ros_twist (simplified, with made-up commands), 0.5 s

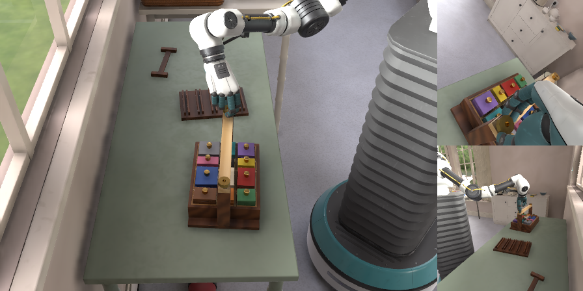R 538 -381 180, 0 0 -100, 42 91 0, 23, tips 16 27 125, 24 65 126, 6 64 126, -10 40 66, -21 39 59. Base. Camera 1321 267 1030, -54 -47 -70, -66 75 0

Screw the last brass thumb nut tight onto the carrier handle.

twist: {linear: {x: -0.001, y: -0.001, z: 0.000}, angular: {x: 0.00, y: 0.01, z: -1.48}}
gripper: {position: 0.006}
thumb: {thumb_x: 0.002, thumb_y: 0.013, thumb_z: -0.002}
index: {index_x: -0.001, index_y: -0.006, index_z: -0.002}
middle: {middle_x: 0.000, middle_y: -0.006, middle_z: -0.001}
ring: {ring_x: 0.000, ring_y: 0.000, ring_z: -0.010}
little: {little_x: 0.001, little_y: 0.001, little_z: -0.008}
cmd_vel: {linear: {x: 0.000, y: 0.000}, angular: {z: 0.000}}
